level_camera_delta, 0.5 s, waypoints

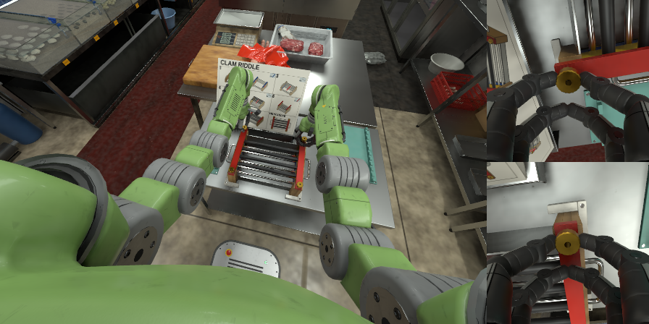R 278 668 492, 0 100 -1, 94 0 -33, 18, tips 18 -17 146, 18 17 146, -18 5 142, -18 -5 142. L -11 667 585, 0 100 -1, -43 -1 -90, 18, tips 19 18 146, 18 -17 146, -18 -5 142, -18 6 142. Base. Head 13 60. Camera 789, 0 87 50, 100 0 0

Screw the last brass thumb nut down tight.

R488499514500622499485t500517493i500476489m500489495r500512495 L516499511500626499486t500484494i500524490m500512495r500489495 B500500500 E499499
